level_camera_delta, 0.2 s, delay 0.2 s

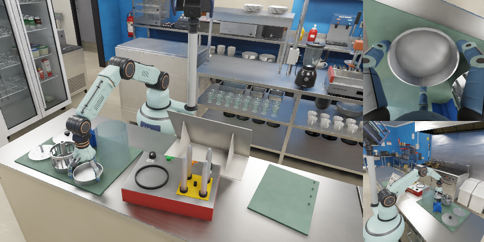R -408 812 902, 0 100 -1, -80 1 59, 129, tips 0 -71 147, 62 36 147, -65 37 147. Base. Camera 852, 2 50 86, 100 -3 0

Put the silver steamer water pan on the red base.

R500493500500500500481t500519502i474485502m527485502 B500500500
